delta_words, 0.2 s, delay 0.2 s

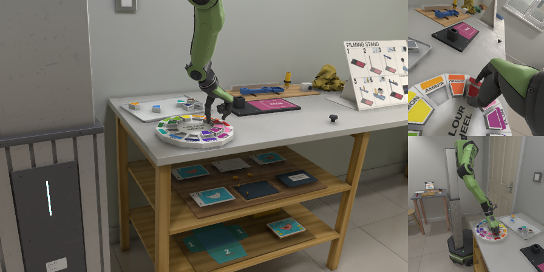R 70 436 1251, -9 99 12, 90 2 44, 28, tips 15 17 124, 15 76 126, 6 44 73, -10 40 65. Base. Camera 488, 2 38 93, 100 -6 0

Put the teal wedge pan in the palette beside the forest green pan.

R left 32 up 19 away 67 tipaway 2 cw 5 tipright 7t500500500i500500500m500500501r500500501 B500500500
